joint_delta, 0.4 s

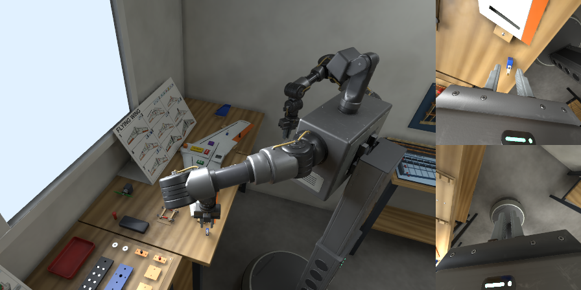R joints 95 43 -118 126 -68 -12 11, 402 -286 171, 0 0 -100, -37 -93 0, 12. L joints 78 64 -123 121 -53 -26 -84, 320 401 66, 0 0 -100, -70 -71 0, 33. Torso joints 915. Base. Camera -220 922 1116, 54 -56 -62, -70 -72 4

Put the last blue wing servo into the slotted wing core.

L456480501464541487497500 B500500500
